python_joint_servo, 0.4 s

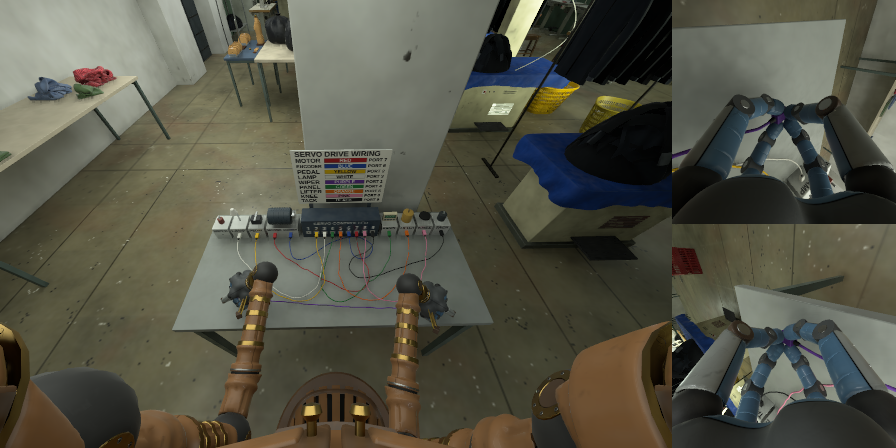R joints 47 -18 -36 111 -49 -84 -61, 440 -419 59, 2 -64 -76, 69 57 -46, 10, tips 0 -13 174, 16 -4 176, -4 17 176, -12 0 174. L joints -9 -8 8 105 -39 -94 -52, 491 417 58, 5 64 -77, -66 59 45, 12, tips 0 14 174, 18 5 176, -4 -18 176, -12 0 173. Torso joints 533. Base. Head 0 50. Camera 111 0 973, 64 0 -77, 0 -100 0
right.servo_j([0.828, -0.313, -0.630, 1.931, -0.855, -1.472, -1.065])
right.gripper.move(0.010)
right.move_thumb(0.000, -0.013, 0.174)
right.move_index(0.016, -0.004, 0.176)
right.move_middle(-0.004, 0.017, 0.176)
right.move_ring(-0.012, 0.000, 0.174)
left.servo_j([-0.161, -0.136, 0.133, 1.839, -0.677, -1.646, -0.903])
left.gripper.move(0.012)
left.move_thumb(0.000, 0.014, 0.174)
left.move_index(0.018, 0.005, 0.176)
left.move_middle(-0.004, -0.018, 0.176)
left.move_ring(-0.012, 0.000, 0.173)
torso.move(0.533)
base.move(0.000, 0.000, 0.000)
head.move(-0.001, 0.872)

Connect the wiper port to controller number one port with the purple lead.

right.servo_j([0.790, -0.241, -0.680, 1.916, -0.816, -1.490, -1.116])
right.gripper.move(0.000)
right.move_thumb(0.000, -0.012, 0.174)
right.move_index(0.008, 0.000, 0.171)
right.move_middle(0.000, 0.008, 0.171)
right.move_ring(-0.008, 0.000, 0.172)
left.servo_j([-0.166, -0.135, 0.146, 1.857, -0.671, -1.571, -1.000])
left.gripper.move(0.000)
left.move_thumb(0.000, 0.013, 0.174)
left.move_index(0.008, 0.000, 0.171)
left.move_middle(0.000, -0.009, 0.172)
left.move_ring(-0.009, 0.000, 0.171)
head.move(-0.001, 0.869)
